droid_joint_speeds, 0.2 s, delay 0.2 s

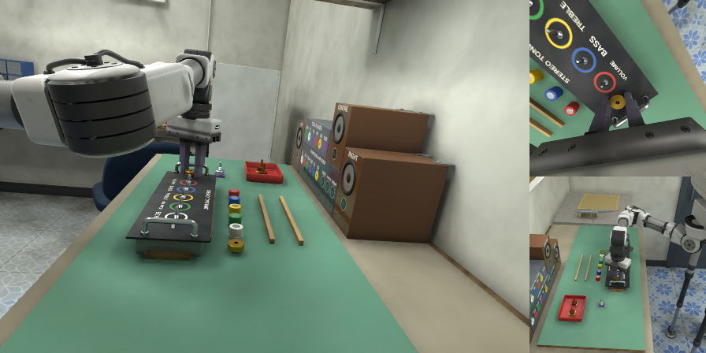R joints 45 94 -77 120 -80 99 -158, 636 104 65, 0 -1 -100, -80 59 0, 24. Torso joints 571. Base. Camera 579 -616 272, 29 92 -27, 95 -27 12

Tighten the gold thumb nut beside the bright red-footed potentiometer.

[0.04, 0.15, -0.08, 0.01, 0.09, -0.16, 1.97, 1.00, 0.000, 0.000, 0.000, 0.00]
